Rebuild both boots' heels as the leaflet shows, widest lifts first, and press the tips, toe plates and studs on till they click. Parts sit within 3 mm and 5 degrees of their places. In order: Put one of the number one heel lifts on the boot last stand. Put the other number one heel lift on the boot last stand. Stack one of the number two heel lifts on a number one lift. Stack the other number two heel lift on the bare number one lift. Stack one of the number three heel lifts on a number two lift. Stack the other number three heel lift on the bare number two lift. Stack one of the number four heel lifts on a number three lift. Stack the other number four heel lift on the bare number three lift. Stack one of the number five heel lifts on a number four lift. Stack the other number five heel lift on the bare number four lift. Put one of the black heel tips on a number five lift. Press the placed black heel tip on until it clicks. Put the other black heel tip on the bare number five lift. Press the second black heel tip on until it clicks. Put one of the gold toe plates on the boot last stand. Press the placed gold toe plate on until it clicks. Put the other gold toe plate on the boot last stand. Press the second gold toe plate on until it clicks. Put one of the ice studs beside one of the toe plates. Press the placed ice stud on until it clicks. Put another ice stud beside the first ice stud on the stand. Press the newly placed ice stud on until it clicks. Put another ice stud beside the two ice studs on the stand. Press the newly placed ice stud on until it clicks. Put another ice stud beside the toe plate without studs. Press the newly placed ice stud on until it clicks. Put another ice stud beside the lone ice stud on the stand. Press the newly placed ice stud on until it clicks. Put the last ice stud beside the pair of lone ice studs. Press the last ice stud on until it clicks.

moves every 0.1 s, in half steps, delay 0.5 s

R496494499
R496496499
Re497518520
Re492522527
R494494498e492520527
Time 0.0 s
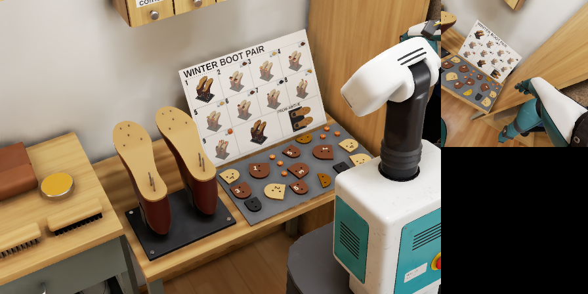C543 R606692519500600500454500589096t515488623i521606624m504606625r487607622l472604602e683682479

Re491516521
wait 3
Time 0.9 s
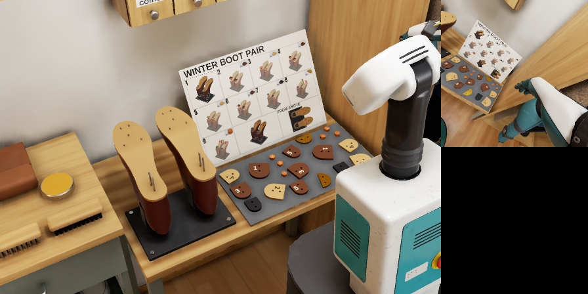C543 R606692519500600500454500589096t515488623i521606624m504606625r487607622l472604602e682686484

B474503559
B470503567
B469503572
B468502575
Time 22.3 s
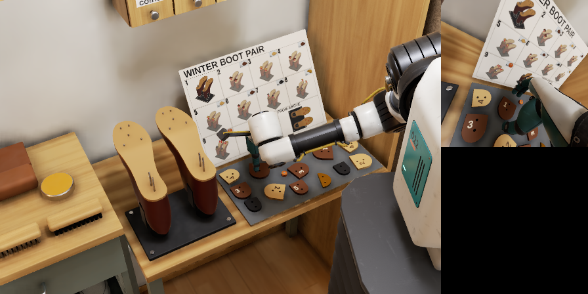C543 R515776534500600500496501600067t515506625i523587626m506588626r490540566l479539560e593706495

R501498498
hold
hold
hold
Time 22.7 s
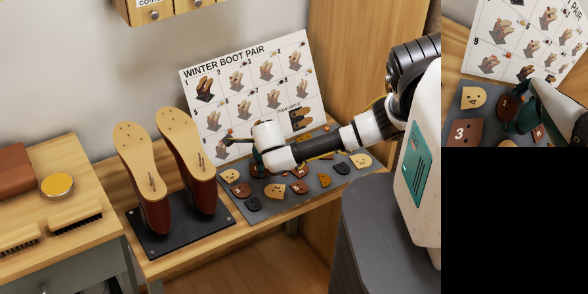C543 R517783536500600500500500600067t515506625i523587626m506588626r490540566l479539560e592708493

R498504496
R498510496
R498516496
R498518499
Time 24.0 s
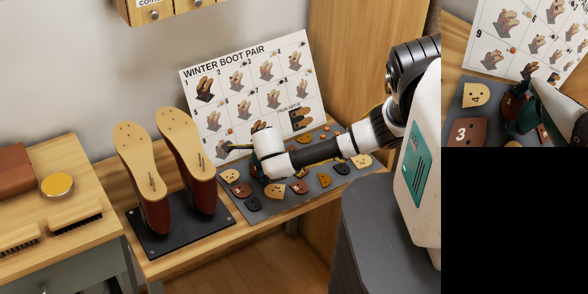C543 R517788536500600500499500600067t515506625i523587626m506588625r490540566l479539560e590710489

Rt500506500m500496500l501500497
Rt500506500i500497500m500496500r500500497
R500504500i500497500m500496500r500500497l501501498
R500500500t500505500i500497500m500496500l500500498
R501494498t501506500i500497500r500500497l500500498
R500484497i500497500m500497500r500501498l500500498
R498476499i500496500m500497500
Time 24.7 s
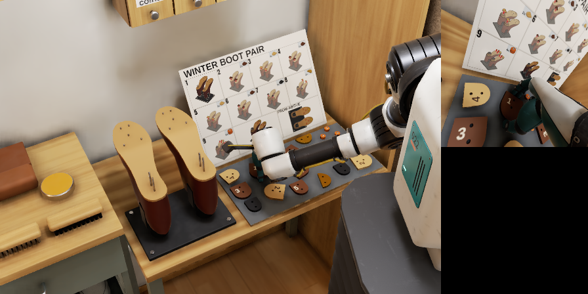C543 R517788536500600500499500600060t515510625i523584626m506586625r490540564l479539557e590710489

R498476499
R500482497t500506499m500497499r499501499l500501499
R500488497
hold
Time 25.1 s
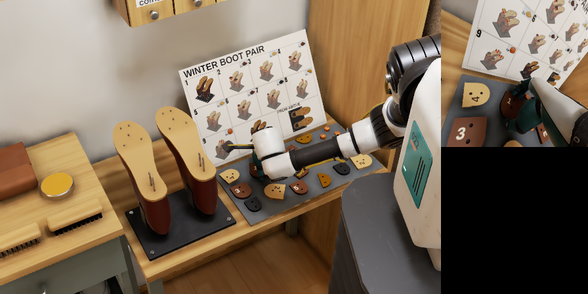C543 R517787536500600500499500600056t515512625i523583626m506583625r490540560l479540555e591710490

hold
R498498499
hold
R497494498
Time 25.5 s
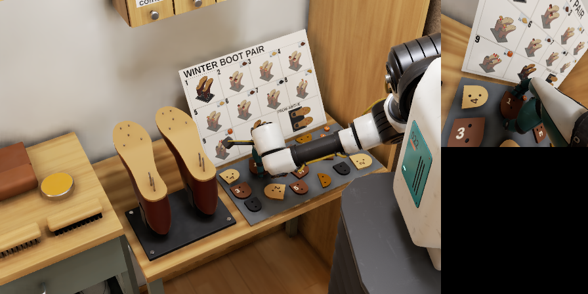C543 R517784536500600500499500600055t515512624i524582626m506582625r490542559l478541553e592708492

R492476488
R480454477500496500500
R464426458500492500500
R450404444500488500500
R443388437500486500500
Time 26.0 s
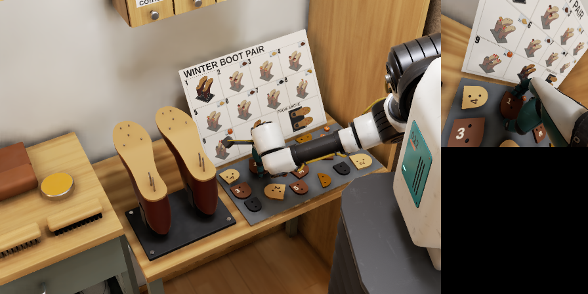C543 R517783536500600500499500600055t515512624i524582626m506582625r490542559l478541553e592708492

R443384434500484497500
R444382435500480497500
R446380436498476499500
R447382438500470500500
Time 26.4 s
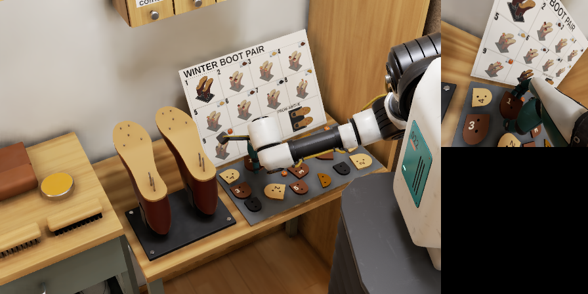C543 R512773530500600500496500600055t515512624i524582626m506582625r490542559l478541553e592707493

R446386434500466500500
R437408429500466500500
R427430424500468500500
R431462432498476499500
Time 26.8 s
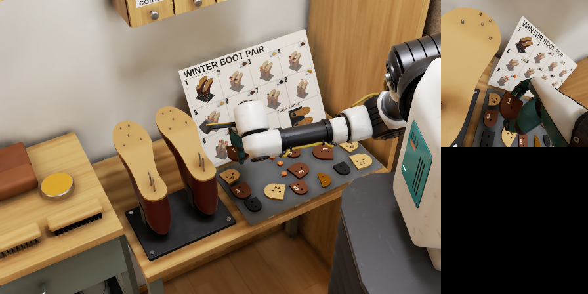C543 R501750518500600500484500599055t515512624i524582626m506582625r490542559l478541553e587707494

R446486446498486499500
R467508468500494500500
R487518487
R500516497
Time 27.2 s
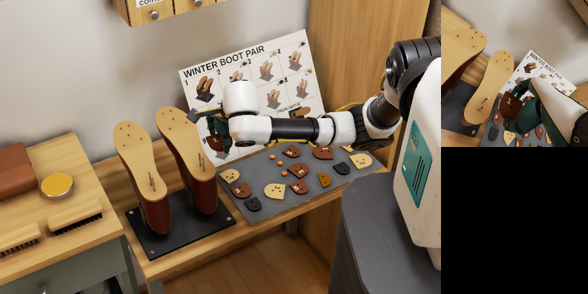C543 R490730504500600501462500592055t515512624i524582626m506582625r490542559l478541553e576711489

R503508500
hold
hold
hold
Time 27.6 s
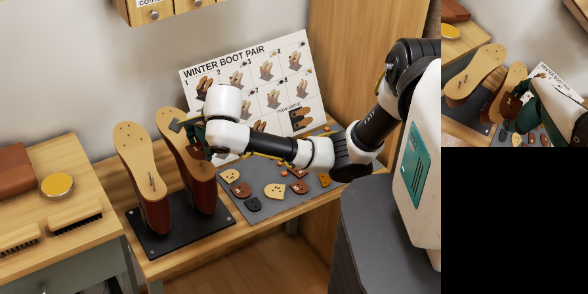C543 R480729495501600500454500589055t515512624i524582626m506582625r490542559l478541553e563717472

hold
hold
R502496497
hold
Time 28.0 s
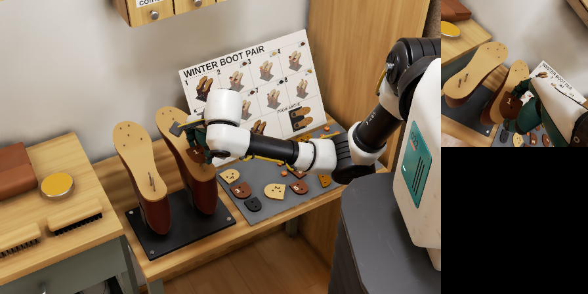C543 R480730495500600500454500589055t515512624i524582626m506582625r490542559l478541553e564718471

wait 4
Rt499506500
hold
hold
R500500497
R500504497
R501506496
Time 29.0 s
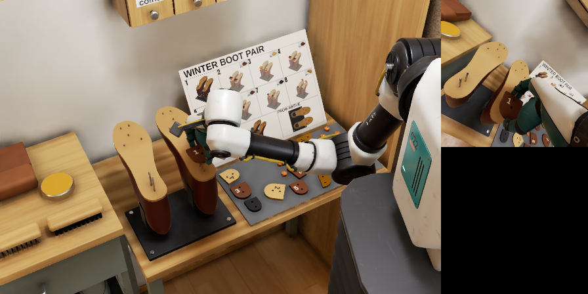C543 R481730495500600500454500589055t515512624i524582626m506582625r490542559l478541553e564718471

R502506497
R501506498
R501506498
R500504497
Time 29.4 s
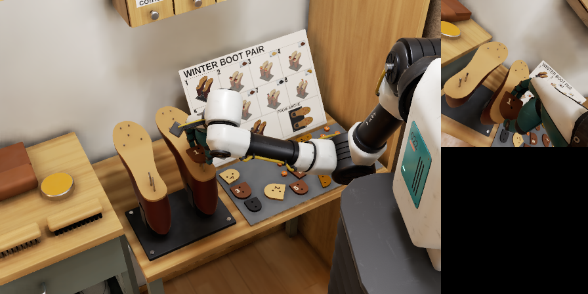C543 R480731495500600500454500589055t514512624i524582626m506582625r490542559l478541553e564718471

R500500497
hold
Rt501506500
hold
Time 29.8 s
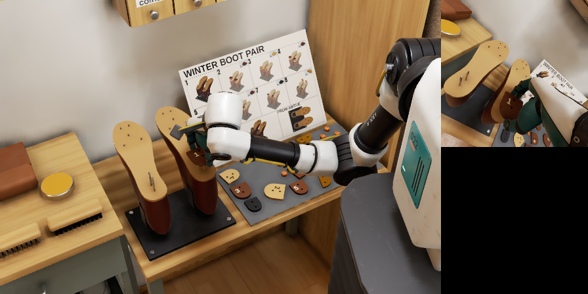C543 R481732495500600500454500589055t514512624i524582626m506582625r490542559l478541553e565718471

R500502497
R500510497
R501520498
R501526498
R501528498
R502528497
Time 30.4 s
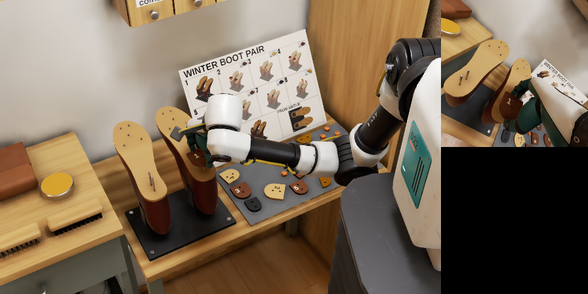C543 R481733495500600500454500589055t514512625i524582626m506582625r490542559l478541553e565718470

R501524496
R500518497
R501512498
hold
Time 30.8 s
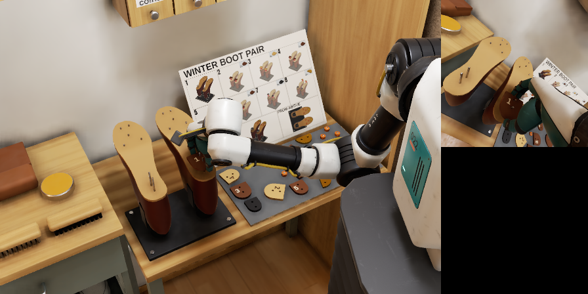C543 R480738495500600500454500589055t514512625i524582626m506582625r490542559l478541553e567719469

R501502498
hold
hold
Rt501503500i500499500m500499500
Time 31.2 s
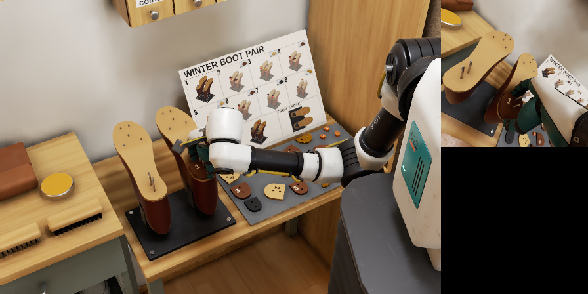C543 R481743495500600500454500589055t514512625i523582626m506582625r490542559l478541553e569719468

Rt500501500i500501500m500501500
Rt500498500i500503500m500502500
Rt500496500i500505500m500504500
Rm500504500
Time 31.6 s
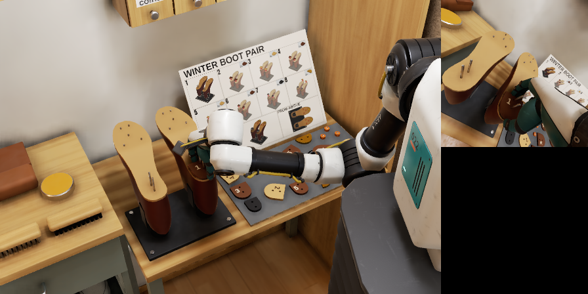C543 R481743495500600500454499589055t514511625i524581626m506582625r490542559l478541553e569719468

Rt500497500
Ri500506500
Ri500506500
R500490500i500507500
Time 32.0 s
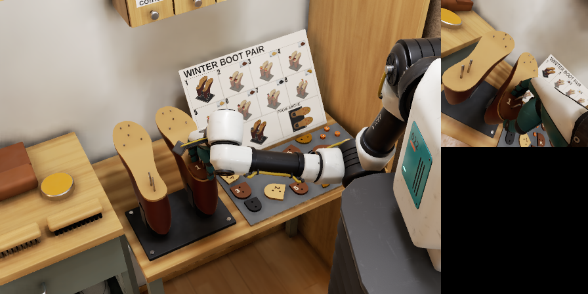C543 R481743495500600500454499589058t514510625i523582625m506583625r490542559l478541553e569719468

R500468500i500508500m500502500
R498446499t500499500i500507500
R500436497i500501500r500500502l500499502
R507446501500496500500i500498500l500499504
R519470508500492500500
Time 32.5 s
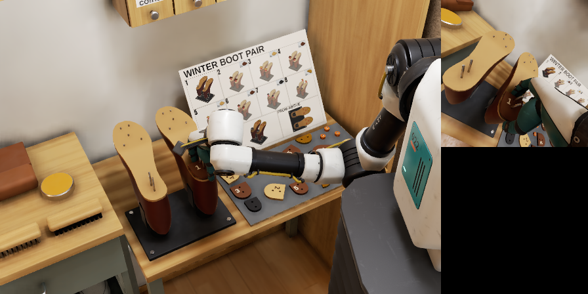C543 R481743495500600500454500589063t514507625i523583625m506586625r490542559l478541553e569719468

R543498524r500500502l500500503
R570524538500502500500t501500500m500500501r500500502
R589544548500514500500l501500502
R600558551500524500500r500500502
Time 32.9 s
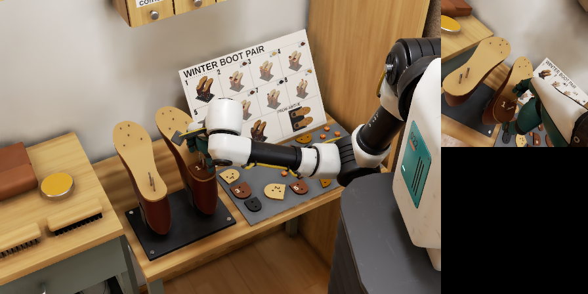C543 R481735495500600500454500589068t514506625i523591625m506587625r490542559l478541553e566718470

R601566550500530500500r500500502
R599570549500536500500
R598570550500538500500r500500501l500499501
R597572552501540498500r500499501
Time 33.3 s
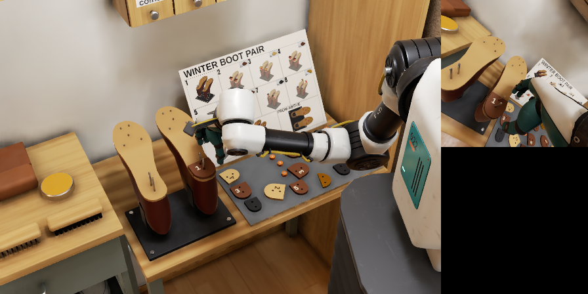C543 R491735501500600500453500588067t515506625i523588625m506588625r490542562l478540558e582712487

R594570555501538498500
R596568556500538500500r500499501
R598564560500534500500r500499501
R598562563500532500500
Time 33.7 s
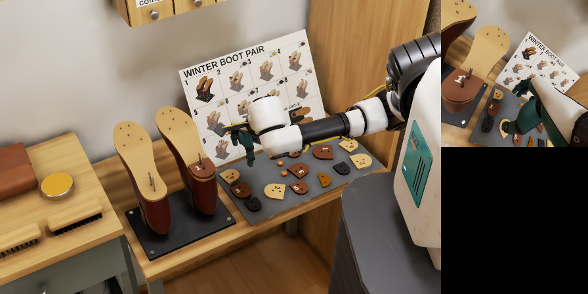C543 R511749512500600500473500596067t515506625i523588625m506588626r490542564l479540559e600699501

R596556566500526500500
R595550570501520498500
R594542575
R593534579500500500500
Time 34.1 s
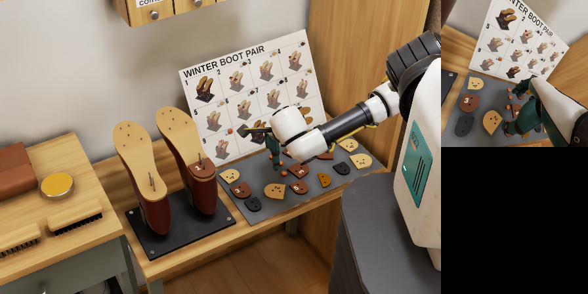C543 R528761522500600500495500600067t515506625i523588625m506588626r490541565l478539560e606691506

R578524572500490500500
R558512559500484500500
R534508537500484500500
R515510517
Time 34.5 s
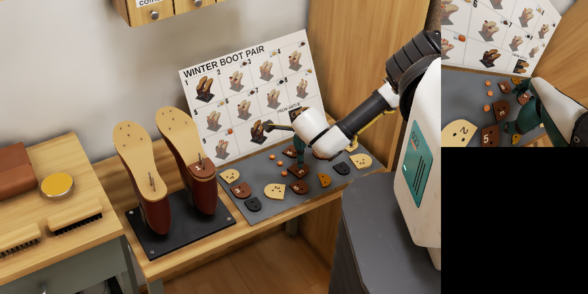C543 R550775538500600500515500599067t515506625i523588625m506588626r490540566l478539560e612678513

R503512502
R497508498
R497504498
hold
